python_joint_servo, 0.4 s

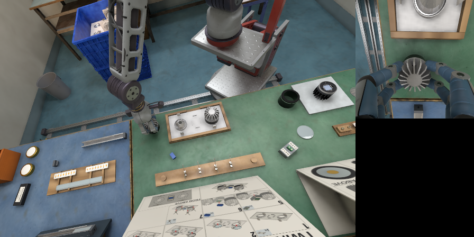R joints -3 42 103 0 35 -51, 842 28 41, 0 0 -100, 59 80 0, 37, tips 18 -27 145, 18 26 145, -18 26 145, -18 -26 145. Torso joints 412. Base. Camera 926 407 655, -25 -43 -87, -66 73 -17
arm.servo_j([-0.051, 0.736, 1.799, -0.004, 0.608, -0.882])
arm.gripper.move(0.037)
arm.move_thumb(0.018, -0.027, 0.145)
arm.move_index(0.018, 0.026, 0.145)
arm.move_middle(-0.018, 0.026, 0.145)
arm.move_ring(-0.018, -0.026, 0.145)
torso.move(0.412)
base.move(0.000, 0.000, 0.000)

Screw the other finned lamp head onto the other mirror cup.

arm.servo_j([-0.076, 0.678, 1.834, -0.004, 0.631, -1.100])
arm.gripper.move(0.021)
arm.move_thumb(0.018, 0.004, 0.132)
arm.move_index(0.018, -0.016, 0.123)
arm.move_middle(-0.018, -0.016, 0.123)
arm.move_ring(-0.018, 0.016, 0.124)
